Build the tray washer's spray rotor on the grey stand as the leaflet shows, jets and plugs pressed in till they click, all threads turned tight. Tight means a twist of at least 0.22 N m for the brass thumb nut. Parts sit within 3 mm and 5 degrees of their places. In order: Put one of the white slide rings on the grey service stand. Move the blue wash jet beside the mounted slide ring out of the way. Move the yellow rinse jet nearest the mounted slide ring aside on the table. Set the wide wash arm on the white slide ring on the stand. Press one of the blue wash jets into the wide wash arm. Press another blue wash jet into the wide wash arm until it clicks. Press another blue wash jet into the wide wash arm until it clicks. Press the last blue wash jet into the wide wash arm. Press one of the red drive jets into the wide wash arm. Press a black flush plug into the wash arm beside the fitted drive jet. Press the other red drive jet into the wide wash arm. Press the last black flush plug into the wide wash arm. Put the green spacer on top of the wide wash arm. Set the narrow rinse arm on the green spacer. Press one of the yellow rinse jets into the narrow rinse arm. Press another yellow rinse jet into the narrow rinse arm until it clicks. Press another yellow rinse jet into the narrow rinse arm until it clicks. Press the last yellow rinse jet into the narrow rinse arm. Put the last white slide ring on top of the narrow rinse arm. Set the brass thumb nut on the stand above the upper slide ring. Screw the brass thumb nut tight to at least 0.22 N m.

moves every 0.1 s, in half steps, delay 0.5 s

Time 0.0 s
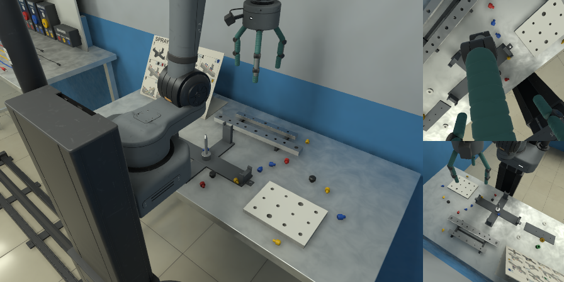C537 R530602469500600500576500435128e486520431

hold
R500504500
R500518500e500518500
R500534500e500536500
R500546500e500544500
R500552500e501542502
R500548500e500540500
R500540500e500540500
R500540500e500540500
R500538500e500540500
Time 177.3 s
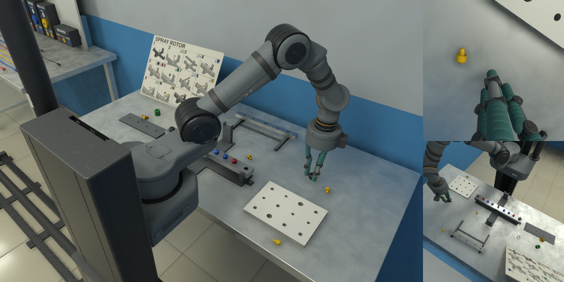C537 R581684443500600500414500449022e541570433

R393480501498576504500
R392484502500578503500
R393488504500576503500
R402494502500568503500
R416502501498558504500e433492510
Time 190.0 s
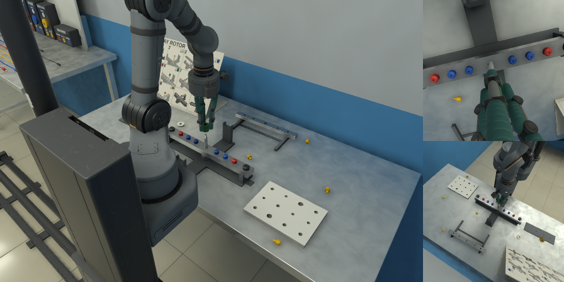C537 R490655475501600500402501518023e461543441

R500536500
R500540500
R500540500e513516526
R500538500e510520525
R500536500e510520522
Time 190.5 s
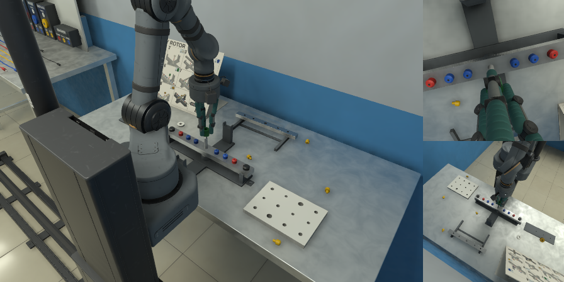C537 R490661475500600500402500518023e463544445

R500526500e510512515
R500516500e505508509
hold
hold
hold
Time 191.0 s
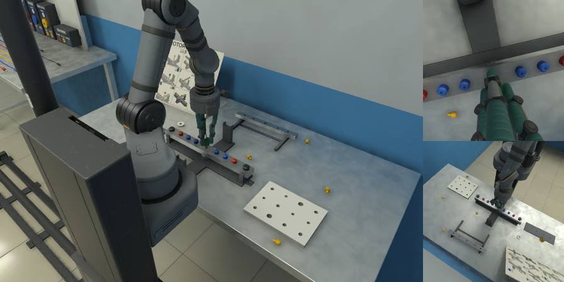C537 R490672475500600500402500518023e468548452

R500500500500500500512
hold
hold
hold
hold
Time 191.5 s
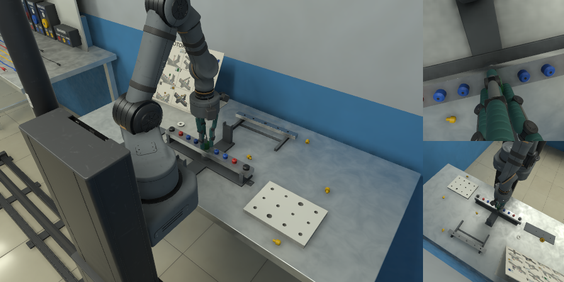C537 R490675475500600500402500518023e469550454

R500492500
R500484500
R500470500
R500458500500500500526
R505442503
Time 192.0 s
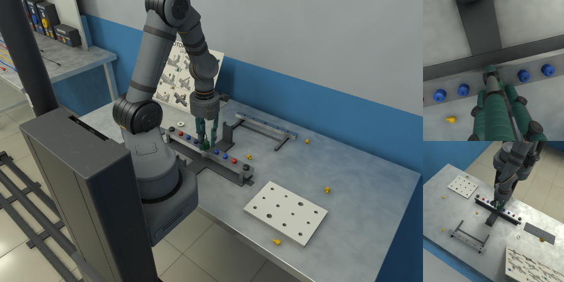C537 R490675475500600500402500518035e469550454

R513434510
R537444530500500500500
R563464550502498499500
R578488563502498499500
R585508568503500497500
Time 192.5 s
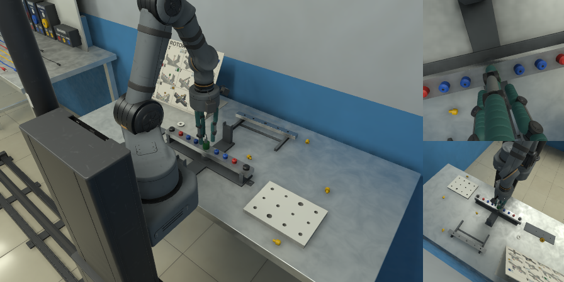C537 R491665476501600500402501518039e464546448

R585520568
R584524566505498496500
R584530566
R584532566505500496500
R584536566506500495500
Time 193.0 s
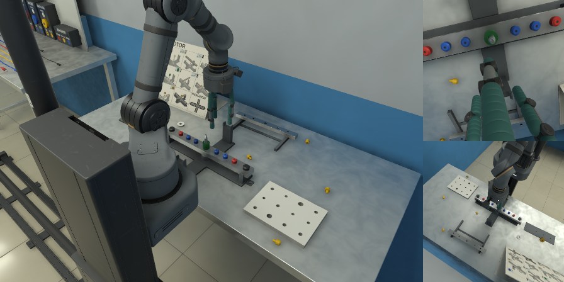C537 R505657487502600501401502517061e469547450

R583538565
R583540565506498498500
R581542563507498497500
R575542558
R564536551505498496500
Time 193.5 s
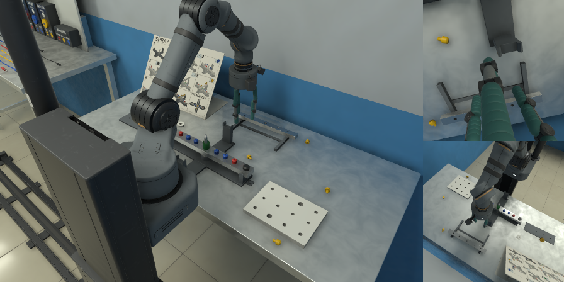C537 R528664504504600503401503516061e489558465

R546528538505498496500
R527518524
R512508511
hold
hold
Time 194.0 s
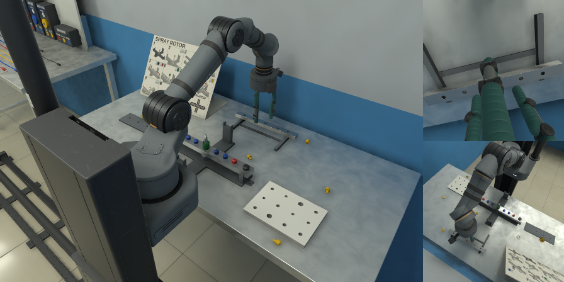C537 R551675522506600505401505515061e509580477

hold
R501506502502500499500
R501514504
R501520504503500500500
R501522504
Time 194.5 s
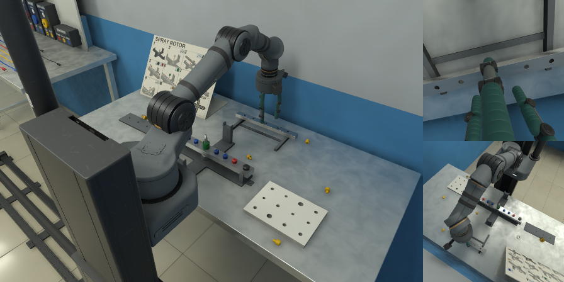C537 R554678524507600507401506515061e512584479

R501522502
R501522502
R501520502
R501518502
R501514502
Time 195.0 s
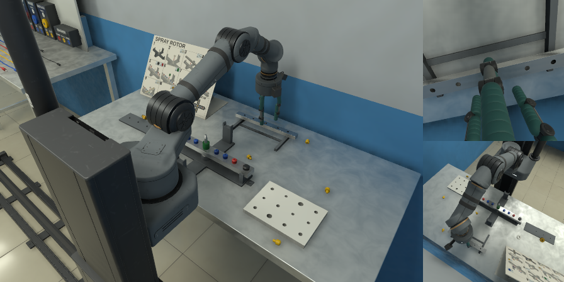C537 R555681525507599509401506515061e512585479

R501508502500500500465
R501504502
hold
hold
hold
